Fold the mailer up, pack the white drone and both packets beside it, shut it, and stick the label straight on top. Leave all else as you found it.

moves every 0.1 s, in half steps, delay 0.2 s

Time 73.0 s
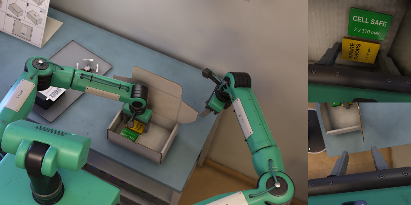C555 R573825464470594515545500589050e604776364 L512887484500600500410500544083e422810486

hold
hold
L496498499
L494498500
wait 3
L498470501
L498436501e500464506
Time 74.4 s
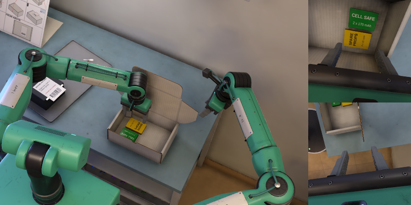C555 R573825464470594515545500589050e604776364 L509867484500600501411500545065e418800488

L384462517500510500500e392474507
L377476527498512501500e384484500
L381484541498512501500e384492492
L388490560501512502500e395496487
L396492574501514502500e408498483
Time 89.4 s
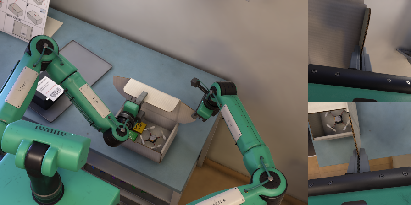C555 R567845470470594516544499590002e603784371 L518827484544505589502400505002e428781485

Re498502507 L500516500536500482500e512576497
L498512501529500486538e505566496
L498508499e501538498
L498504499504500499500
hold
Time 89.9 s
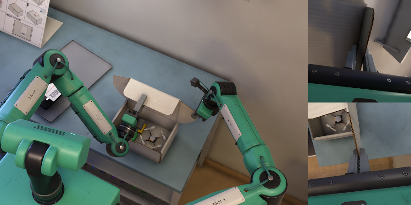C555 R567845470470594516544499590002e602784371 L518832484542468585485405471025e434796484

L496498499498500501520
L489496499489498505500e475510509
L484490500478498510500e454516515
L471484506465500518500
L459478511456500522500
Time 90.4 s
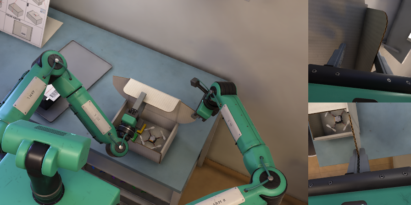C555 R567845470470594515544499590002e602784371 L518831484543471586487404474061e433798484

L446476517452500523500
Re499506504 L440476523451500524500e399454517
Re499508504 L432472531451500526500e389446512
Re497498505 L428472532451500526490e387448504
L432480533450502522500e389454495
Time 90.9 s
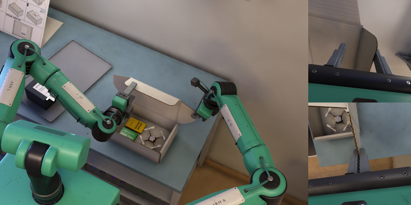C555 R567845470470594515544500590002e602785371 L506826488544518588508402516061e411792490

L441488533449504518500
L455500533448506514500
L467510532447508510500
L479518531448510506500
L483522529447512504500
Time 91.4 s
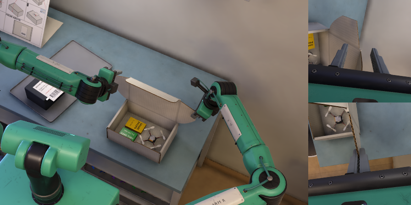C555 R567845470470594516544500590002e602784371 L491823497540562568525422557051e383782489

L485524529447512504500
L485520529445512503500
L486520526445512503500
L486520526447512502500e505516503
L488520524449512502500e516518506
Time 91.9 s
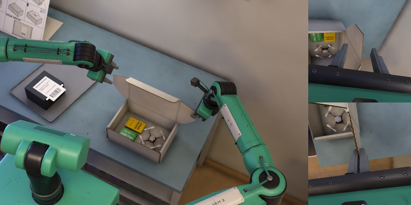C555 R567845470470594515544500590002e602784371 L487829505542587526535458584051e372784486

L489522520451510503490e521528507
L497532511461508502500
L507540504471506502500
L519554493484504502500
L524558487494502502460
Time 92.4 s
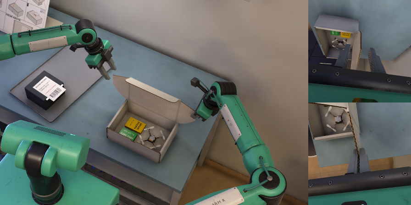C555 R567845470469594515544500590002e602785371 L485836511542590485543495590041e374790487

L517540487
L507514494
hold
hold
L499500496500500500500
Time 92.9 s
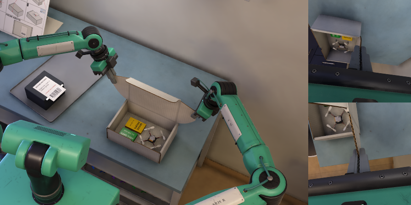C555 R567845470470594515544500590002e602784371 L489845510541589480544500590002e379796488

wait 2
R492498488500522500500 L496500485500478500500e487492497
R486498479500544500500 L491500474500456500500e467488492
R480498472502554499500 L491500465499446498500e467486492
R478498473502556499500 L492500465499446498500
R477500477502556501500 L497500466500444500500
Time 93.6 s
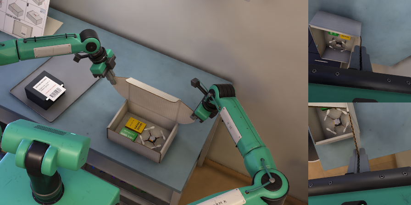C555 R566845468472594520557500582002e604783367 L488845508544589487530499595002e375795488

R476500482501556502500 L501500466500444500500
R472500483502556501500 L503502466501444498500
R471500483502556499500e497478503 L505502465501446498500
R469500486502556501500e493476512 L507502465501446498500
R468502490504556501500e491484521 L509502466501446498500
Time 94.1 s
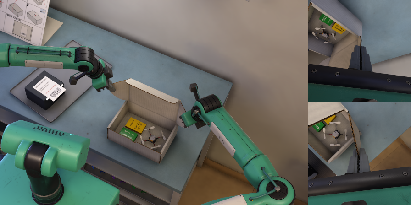C555 R560845462486593533590498544002e605779361 L488846500546588511480498598002e370791486

R469502492504554501500e489488528 L512504468503444495500
R467502492504554501500e489494534 L514504469503444495500
R468502496507556502500e484496542 L517504471503446495500
R466504499507556502500e479498551 L520506474502446493500
R468504503507554502500e477500554 L520506476504446493500
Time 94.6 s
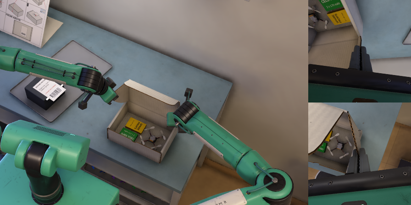C555 R552846460504591540600497496002e603775366 L490846492538586535436498576002e379790488

R468504503509552504500e475502554 L521508478504448493500
R473508499515544500500 L517510479509456489500
R477514492520532497500 L509516479517468485500
R481522482530518490500 L498526478526482482500
R485532475537506484500 L489534476536494480500e518534499
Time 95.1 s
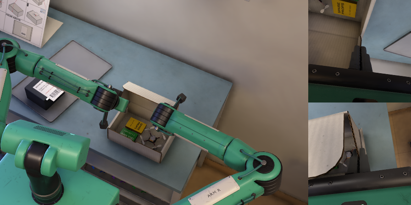C555 R544847461524587542587501451002e598775378 L496848486524581554408501539002e398793490

R487538475544502480500 L487540476544498478500
R489540476544500480500e495560520 L488542478544498478500
R491532484535500484500 L491534484535500482500
R485524490525500491500e476504540 L493524489524500487500
R486520494519500493500e435412582 L494518493518500491522
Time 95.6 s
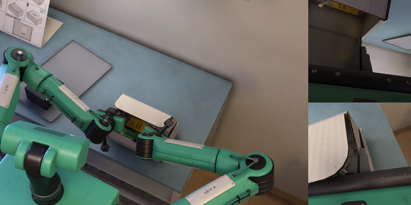C555 R541856455539564567584506446002e597786383 L494856480532554578406507533002e405803490

R495510495513500494500e425386581 L495512495512500492500
R501502498e460432536
Re489480507
hold
L490498478
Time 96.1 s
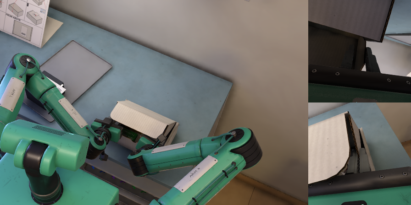C555 R539860454543550575584509447002e585774396 L493861479536539585407510535024e408809489

L473500454
L459496447e499514498
L448490460500500500516e485502500
R499498498 L444492492499512511500e444468509
L443500526494528524521e395432512
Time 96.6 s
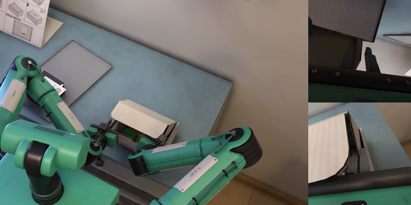C555 R540860454543550575584509446002e585773397 L489861472536539585407509535024e408812488

L448500545491538534500e369406507
Re500502500 L454492546489542536500e367396493
L467478540489542536500e388392483
L480468532487542535500e404400474
L489460530487542535500e413422470
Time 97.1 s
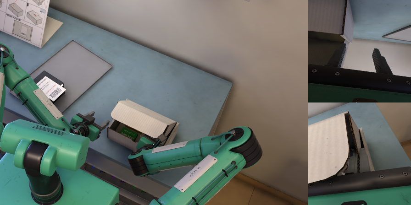C555 R539860454543550575584509446002e585773397 L477860476544550575415495553060e384795489

L489456530489542534500e429432468
L489456528489542536500e447440471
L491454527489542536516e464440475
L497456519489544534500e490438480
L506456509489542534500e516440489
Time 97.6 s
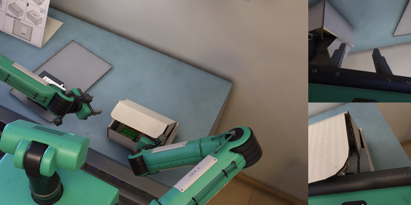C555 R539860454543550575584509446002e585773397 L471850486548574547449479584060e363774482

L519456493491542536500e538458502
L528458482489542536500e556466509
L531460477489544536500
L532458475489544536500
L538462471491540534500
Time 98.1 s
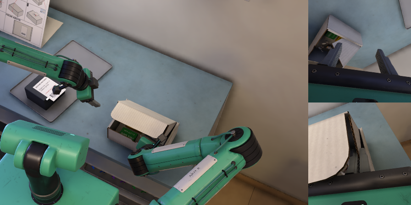C555 R539860454543550575584509446002e585773397 L474839488535591523491479597076e367761479

L547468468490536532500
L567480463490532525500e614478508
L589492455493524521500
L604502449496518516500
L611506445497516513500e643506492
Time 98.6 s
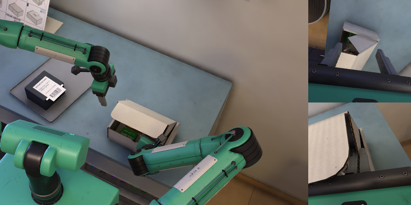C555 R539860454543550575584509446002e585773397 L486830481513599505530492595076e390752482

L598506450497514511500e624508485
L578504460498512507500e597510484
L546502477499506502500
L516500491500502500500
L499498498
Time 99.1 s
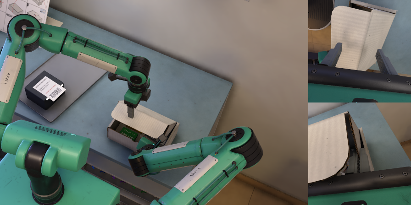C555 R540860454543550575584509447002e585773397 L512831469500600500544500590076e422753479

hold
hold
L501514502500502500500
L502536506
L500540506500502500500
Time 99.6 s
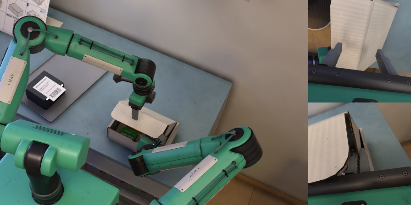C555 R540860454543550575584509446002e585773397 L514831468500600500545500590076e425753479

R498498499500500500522 L499524502
R498498499 L498508499
hold
hold
hold
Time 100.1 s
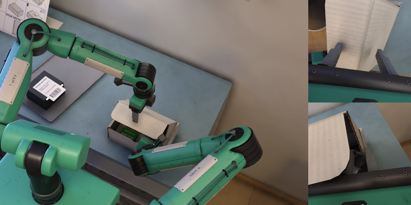C555 R540860454543550575584508446024e585773397 L515838469500600500546500589075e426757480

R490498480500502500500
R481496451500506500500
R485492436500512500500e500518506
R502486433502516499516e504510499
R539488439500528506500e527502470
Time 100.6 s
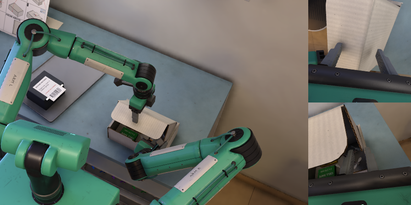C555 R537859448545550574582509444024e585775397 L515838469500600500546500589075e426757480

R578496445496540516534e557500428
R600500464492546525500e578514390
R600500485490544532500e576518376
R597498507491542534500e557508389
R591496521491540536500e538492411
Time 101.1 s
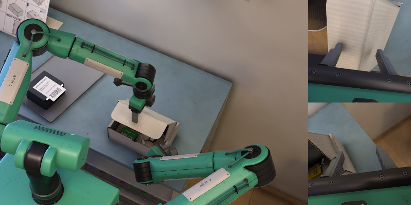C555 R553858435558559556560516421070e594777385 L514838469500600500546500589076e426757480

R578498535492538538500e521492440
R563502547492538539500e511498470
R544508563490538540500e500508506
R529510577490538538500e488510539
R519514586492538538500e480516557
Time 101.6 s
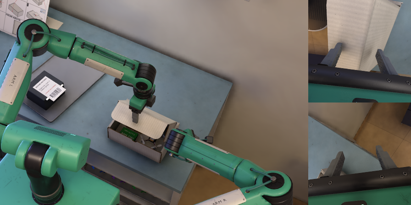C555 R575859443549582530521522405070e604777364 L515838469500600500546500589076e426757480

R513514588492538538500e478524562
R507514587492536538500e473528568
R499516589492536538500
R477518591494532533500
R452522590495528528500
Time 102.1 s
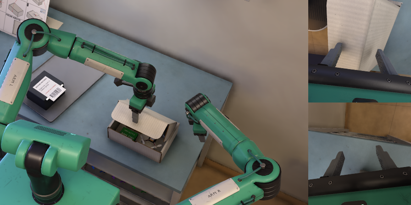C555 R580863466525596509481514403070e599781377 L515838469500600500546500589075e426757480

R427524588496524524500
R411524584495520520500
R398522575495514514500
R391518565498510509500
R387516556
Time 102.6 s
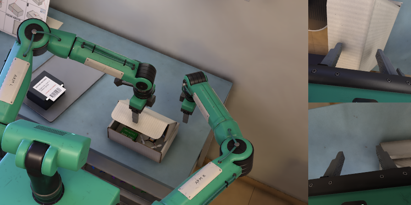C555 R565870489503600500457502410070e585791399 L515838469500600500546500589076e426757480

R385514548
R413508532
R460502513
hold
hold
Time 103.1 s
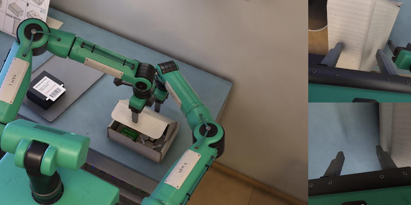C555 R539874502501600500454500411070e567797415 L514838469500600500546500589076e426757480

hold
hold
hold
R501498498 L499500498
hold
L501500498
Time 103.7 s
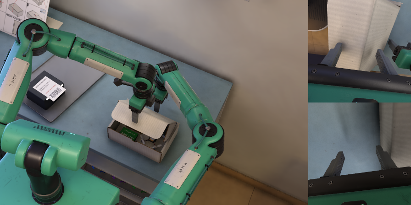C555 R539874502500600500454501411070e566797416 L514838469500600500546500589076e426757480

hold
L499500498
L499500498500500500494
R497498490 L496508495
R491500482501502502500 L494522491502502499489
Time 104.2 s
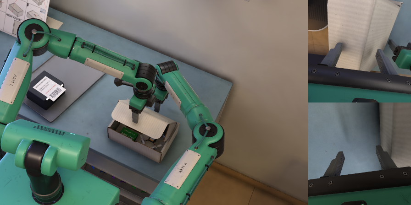C555 R540874502500600500454501411070e566797416 L515838469500600500546500589076e427757480

R490500478 L491536488e503512503
R492498486e502496499 L490542486505500496494e504508501
R496498493 L494538491518500491500
L495532497536500482492
R496498495 L498524501545500475500
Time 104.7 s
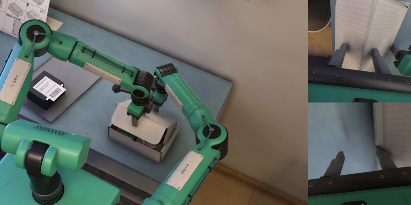C555 R538874499500600501454501411070e569796414 L513846466502600503546497589056e427758480

L498518501545500475492
L501516504546500477500
L501518504546500477500
L500520500542500478500e547500481
L497524497536500480500e548514485
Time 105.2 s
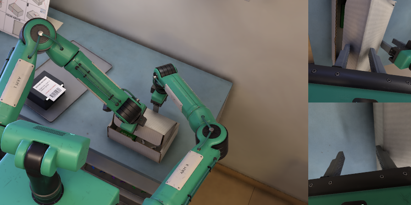C555 R538874499500600501454501411069e569795414 L513852467521589540541455579041e431751475

L496528493531500483500e549524489
L495532491527500486504e548538493
L493528489509500495500e523528502
L492522488480500512505
L490516486462498521500
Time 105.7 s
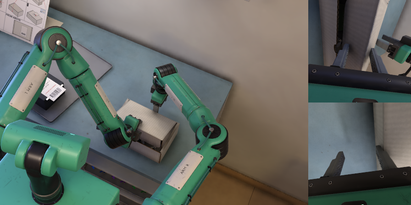C555 R538874499500600501454501411070e569795414 L513858465533572562533430564046e443754472

L490514486456498522508
L491516484456500522500
L493518481458500522512
L490522480464500518500
L491524482471500514506
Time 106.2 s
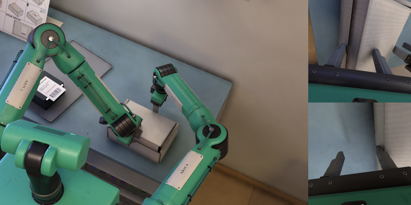C555 R538874499499600501454500411070e569795414 L510863462520590539541456580060e437755475

L491528484482500509500e501528510
L494528487
L495520491
hold
L496510495
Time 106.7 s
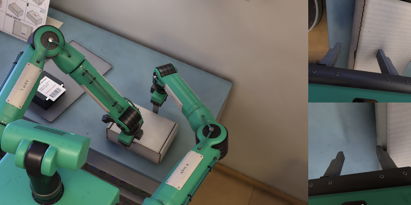C555 R538874499499600501454500411070e569795414 L509869458510598520545478587079e435761478

hold
L496508495
R499482498 L495492495
R499458498 L495466497497500503460
R515440494 L484442511502490501500
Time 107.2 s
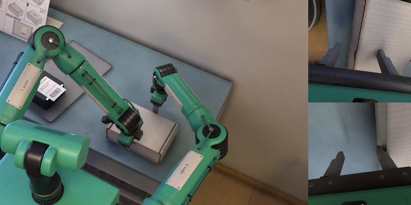C555 R538874499499600501454500411070e569795414 L509870458511597521545477586079e436761478

R535438484 L465430522510478497500e463448494
R560446477 L445438536515466496500e456442491
R579460472 L434448547520456497500e456448489
R582476474 L427458553522452496500e458458491
R570484477 L426462555522450498500e459462493
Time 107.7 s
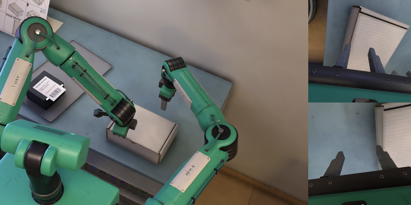C555 R545861496500600501453500411070e574788410 L502857462509596527532472590039e428751477

R543490484 L420466557522450498500e455486504
R516496491 L414474557523452502500e449514518
R501498498 L409482560524452504500e443532528
L403488564522450506500e444544530
L401494562521450509500e444548530
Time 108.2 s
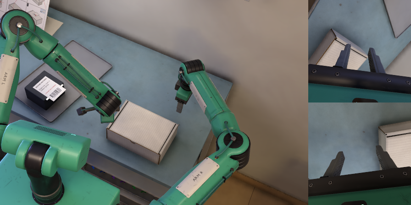C555 R560858492499600501454500411070e582787402 L480847478492588548487452587039e415744477

L400494560522450511500e443552528
L402502558522452511500e455540518
L405512555522452511500e470530512
L412530551520454513500e489530511
L419552547516458514500e500544516
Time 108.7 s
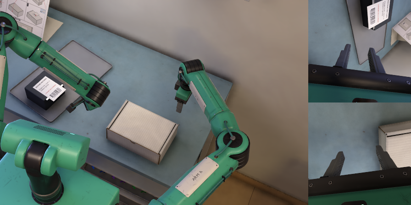C555 R560858492499600500454500411070e582787402 L454847494462576553457435563039e400755483

L432562539513464511500e509550516
L448560529511472509500
L468540513506484507500
L486516504
L498500499
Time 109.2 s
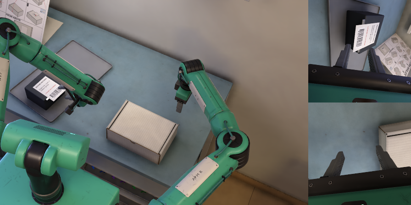C555 R560858492499600500454500411070e582787402 L436861505439565545448424538039e399765487

hold
hold
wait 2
L501498498
L501496498
hold
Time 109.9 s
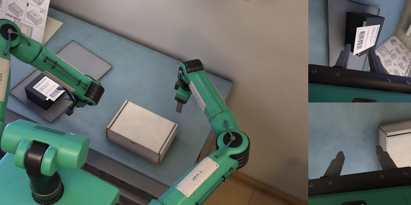C555 R560858492499600500454500411070e582787402 L436862505438564545448423538039e399767487

hold
L498502501500498500500
L486524508500496500500e482536509
L473544516500496500500e470554512
L465540518e469542508
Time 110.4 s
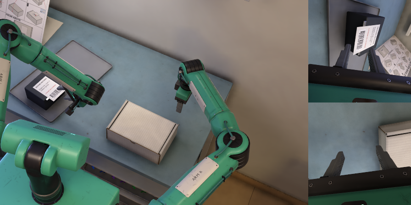C555 R560858492499600500454500411070e582787402 L436862506438564545448423537039e399767487

L470518519502498499500e470528504
L476504513e468524503
L484498509500500500487e473520501
L491488505
L498480501500500500471
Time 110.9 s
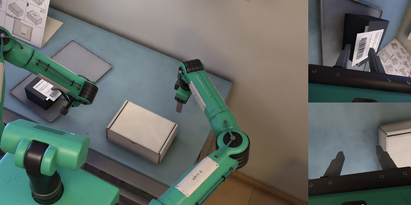C555 R560858492499600500454500411070e582786402 L428869510437564543447423536039e391776489

L499482498
L501488496
hold
hold
hold
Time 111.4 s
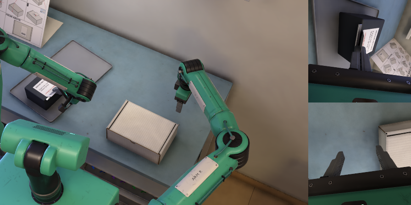C555 R560858492499600500454500411070e582787403 L427866511437564543447423536000e387776488

L498474499
L491452505
L482434511
L478428512500502500500
L488426509500508500500e469456484
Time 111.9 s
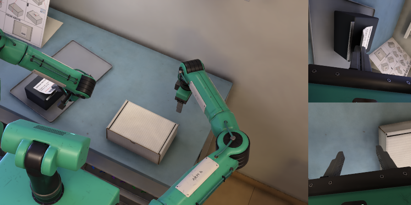C555 R560858492499600500454500411070e582787402 L427860511437564543447424536000e385773488

L509432502500516500500
L550450484502532501500
R499498496500500500460 L588470466502546501500
R494498493496500501460 L612482453500554500500e571478503
R484494488492500502460 L619488449500556500500e577476502
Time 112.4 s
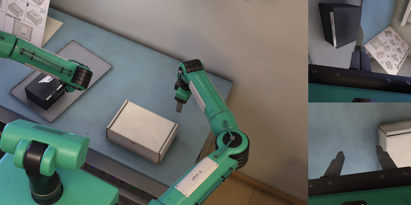C555 R560858492499600500454500411070e582787402 L431844511445564554454423545000e379763484

R472492483489500505460 L622490446500554500500e582484503
R465488478488500508476 L624494444500554500500e583492500
R463488477486500508500 L625496441500552500500e584494498
R463490477484500509500 L625498441500552500500e583496494
R463488479484500509500 L627498441500550500500e583498492
